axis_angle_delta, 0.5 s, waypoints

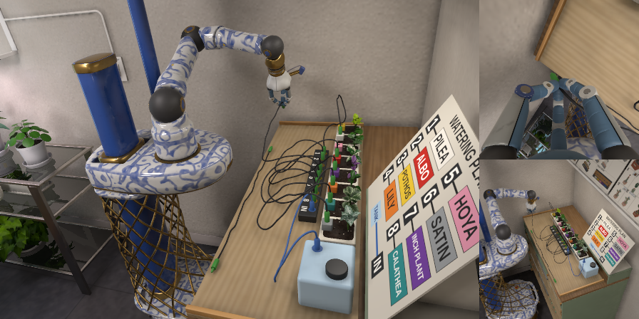R 362 330 175, 1 40 -92, -2 -92 -40, 0, tips 0 -8 145, 8 3 149, -8 2 148. Base. Camera 622 -910 661, -31 81 -50, 95 29 -11

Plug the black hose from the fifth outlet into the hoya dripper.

position: 5.5 -8.5 6.3; rotation: -0.72 0.29 -0.63 13.9; gripper: 0.0; thumb: 0.0 0.3 -0.1; index: -1.2 -0.6 -0.7; middle: 1.1 -0.4 -0.6
base: 0.0 0.0 0.0
